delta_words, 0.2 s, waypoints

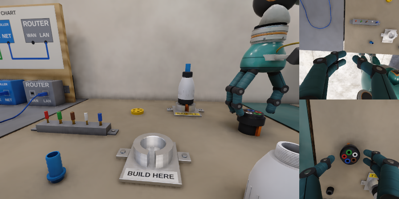R 255 99 307, 1 100 0, -100 1 -7, 71, tips 0 -45 146, 12 43 147, -12 43 147. L -318 -155 189, 0 100 0, 100 0 -10, 14, tips 0 17 145, 12 -15 146, -12 -15 146. Base. Head 6 14. Camera 1014, 0 25 97, 100 0 0

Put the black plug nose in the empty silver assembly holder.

R down 14 close 6t500501500i500495500m500495500 L right 0 open 1t500499500i500499500m500499500 B500500500
